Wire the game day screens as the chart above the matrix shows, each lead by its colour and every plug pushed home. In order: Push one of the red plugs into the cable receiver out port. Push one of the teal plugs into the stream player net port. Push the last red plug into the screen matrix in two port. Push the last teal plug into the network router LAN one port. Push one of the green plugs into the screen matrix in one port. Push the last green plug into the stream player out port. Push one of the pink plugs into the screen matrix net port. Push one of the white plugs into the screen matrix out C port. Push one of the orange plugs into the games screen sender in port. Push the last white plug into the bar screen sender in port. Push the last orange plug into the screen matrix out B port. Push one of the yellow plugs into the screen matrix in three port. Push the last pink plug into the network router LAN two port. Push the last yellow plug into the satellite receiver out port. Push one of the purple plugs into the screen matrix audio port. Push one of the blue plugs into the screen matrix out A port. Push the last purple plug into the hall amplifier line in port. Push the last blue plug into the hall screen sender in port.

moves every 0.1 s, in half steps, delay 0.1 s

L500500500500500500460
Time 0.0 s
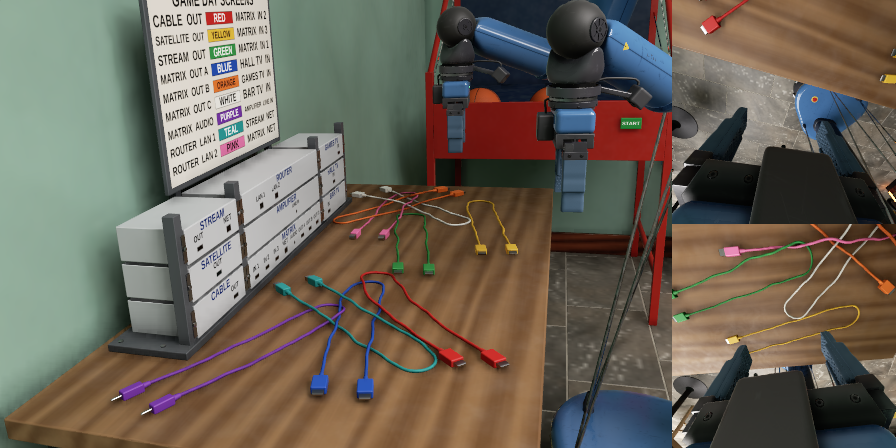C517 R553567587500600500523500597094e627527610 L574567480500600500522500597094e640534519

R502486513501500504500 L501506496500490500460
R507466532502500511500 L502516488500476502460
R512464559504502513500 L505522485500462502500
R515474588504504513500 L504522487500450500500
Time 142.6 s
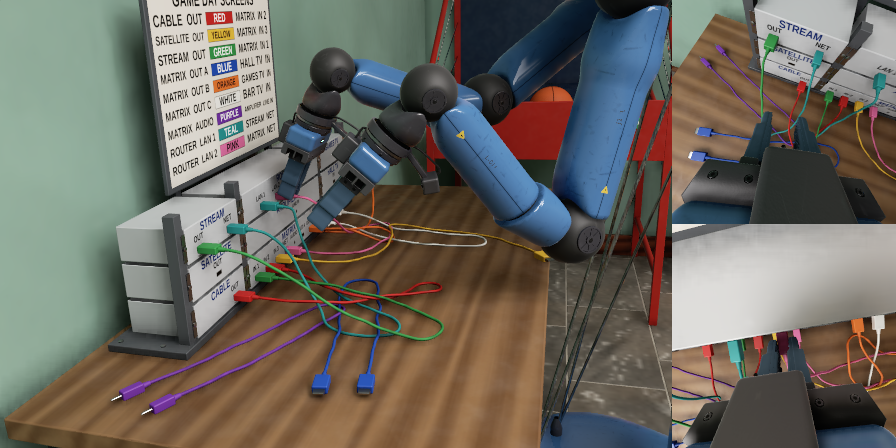C517 R470575539461591513531500595027e563541565 L485568478433573509514500599032e579581489

hold
R502498500
R508492499
R521482494
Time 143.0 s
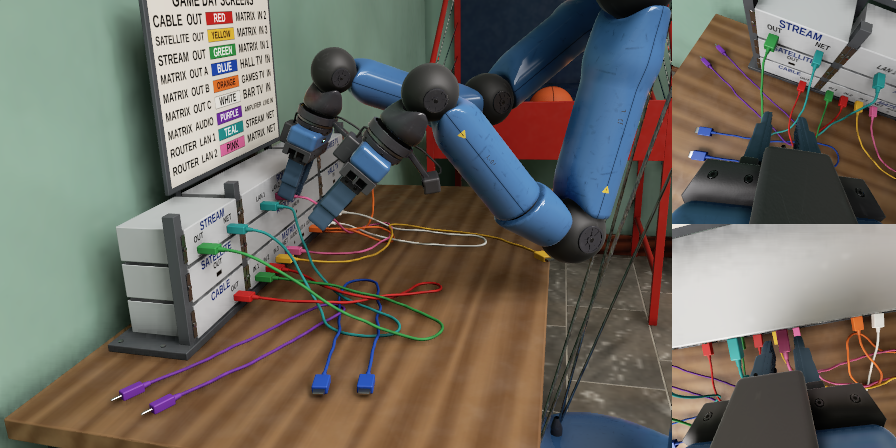C517 R470574539461591513531500595027e564542564 L485568478433573509514500599032e579581489

R533470489
R545464486500500500505
R567470486500490500500
R590480486502478500500
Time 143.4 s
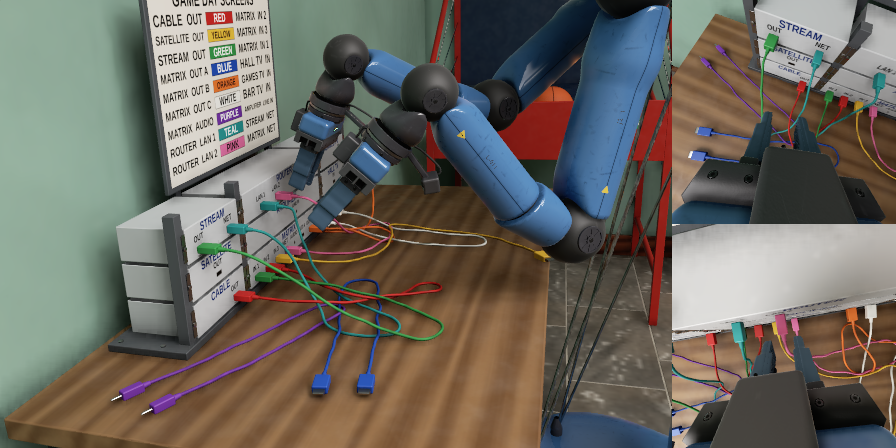C517 R479568536460591512530500596027e569548563 L485568478433573509514500599032e579581489

R603502495502464502500
R604518503500452504500
R598522506500446504500
R592518506500444504500
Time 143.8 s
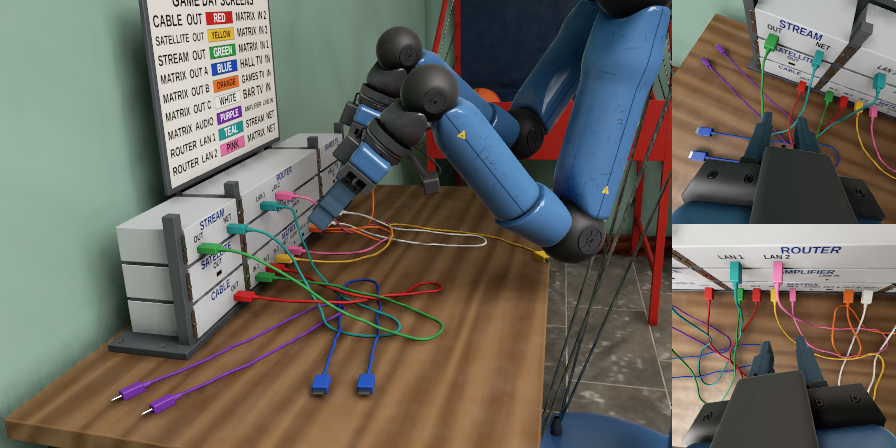C517 R498568535456590502505500600032e581561567 L485568478433573510514500599032e579581489

R586514505500444504500
R582510507500444504500
R578508507498442504500
R576506506498442504500
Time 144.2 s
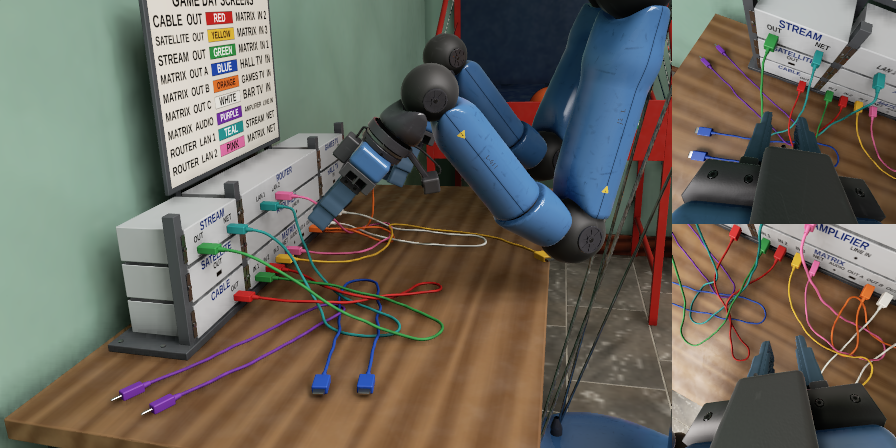C517 R519571537457588480459500591032e598574578 L485568478433573509514500599032e579581489

R576504506496442506500
R576502504494444505500
R576504504494444505500
R574508504491444507500
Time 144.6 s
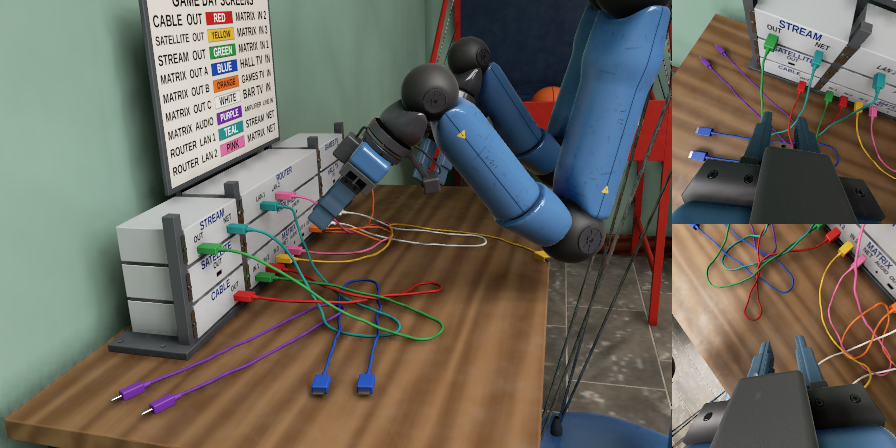C517 R536572538466585460424500566032e608580586 L485568478433573509514500599032e579581489

R576512504490444505500
R576514506488446503500
R578522507488448503500
R580532505490450503500
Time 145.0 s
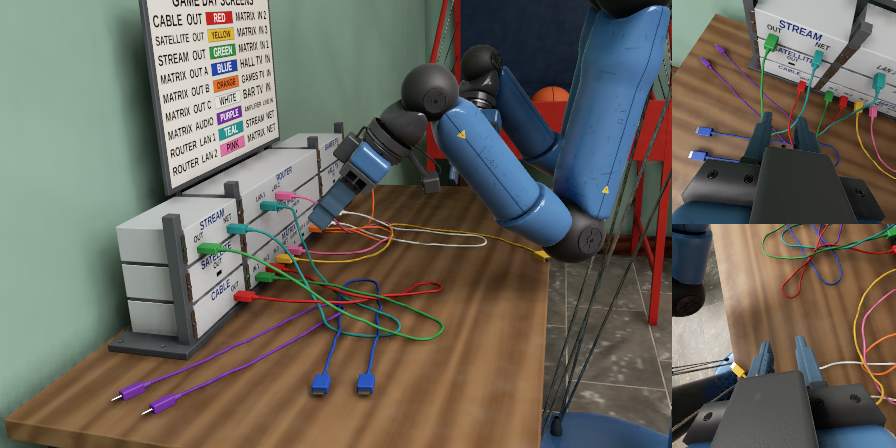C517 R553575539482580442404500529032e620583593 L485568478433573509514500599032e579581489

R580544505492450501500
R580556505494450499500
R578566505498454498500
R570570502504460498500
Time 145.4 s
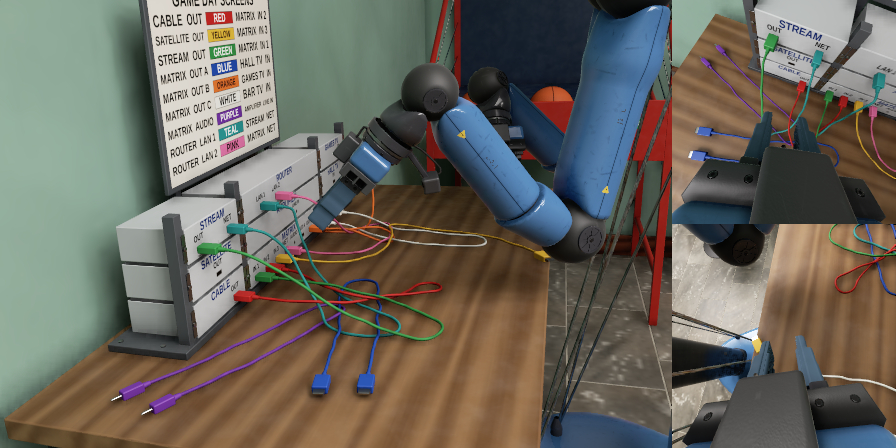C517 R570586540505576436400500492032e634584598 L485568478433573509514500599032e579581489

R552566496510468501500
R531554493512478503500
R514530495508488503500
hold
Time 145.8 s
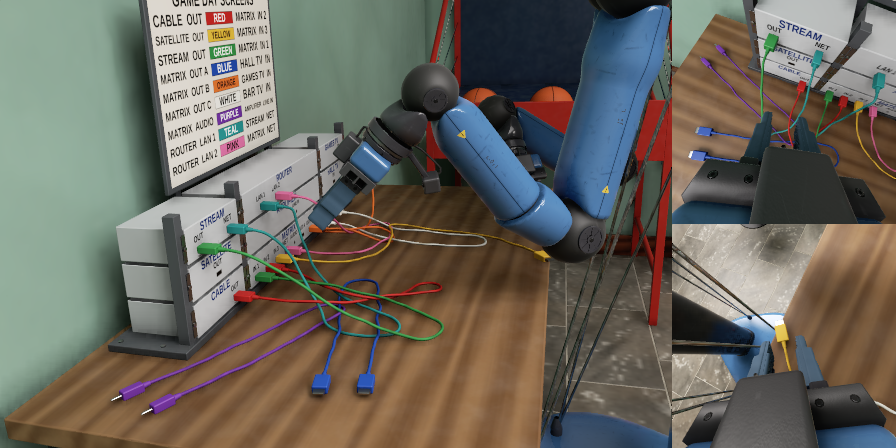C517 R580599540517580443404500471032e638584600 L485568478433573509514500599032e579581489

R500500500
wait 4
R498498500
hold
hold
